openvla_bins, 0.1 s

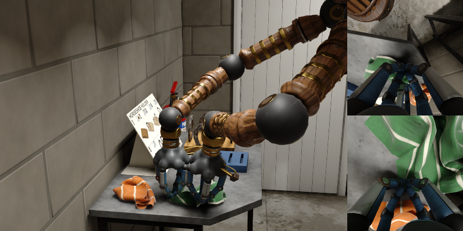R -5 283 1511, 3 97 26, -53 23 -81, 13, tips 0 -15 179, 13 0 179, 0 17 179, -17 0 179. L 99 276 1393, -11 89 45, -3 45 -89, 6, tips 0 12 180, 10 1 178, 0 -14 180, -15 -2 180. Base. Camera 682, -3 -97 -26

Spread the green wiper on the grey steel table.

128 128 128 128 128 128 0 128 129 128 127 128 128 128 127 128 129 128 128 128 128 128 128 128 128 0 128 128 128 128 128 128 128 128 128 128 128 128 128 128 128
